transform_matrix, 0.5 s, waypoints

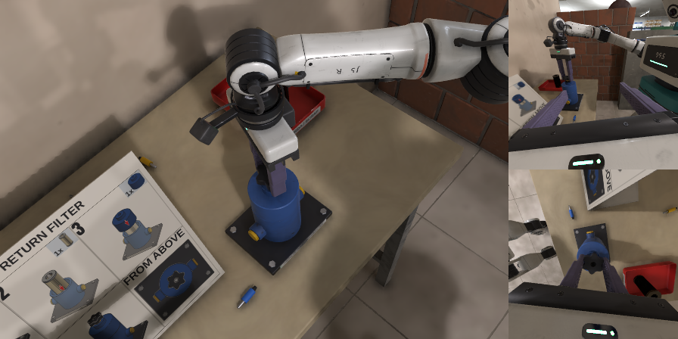R 578 -131 1033, 0 0 -100, 88 -48 0, 44. L 445 182 1128, -7 -98 -20, -99 5 11, 128. Camera 305 171 1695, 38 -38 -84, -81 -57 -12
right matrix: 0.476 0.879 0.001 0.578 0.879 -0.476 0.002 -0.131 0.002 0.001 -1.000 1.033; gripper: 0.044
left matrix: 0.099 -0.992 -0.074 0.445 -0.205 0.053 -0.977 0.182 0.974 0.112 -0.199 1.128; gripper: 0.128

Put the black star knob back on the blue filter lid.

right matrix: 0.999 0.045 0.003 0.576 0.045 -0.999 0.000 -0.132 0.003 0.000 -1.000 1.031; gripper: 0.034
left matrix: 0.099 -0.992 -0.075 0.445 -0.206 0.053 -0.977 0.182 0.974 0.112 -0.199 1.128
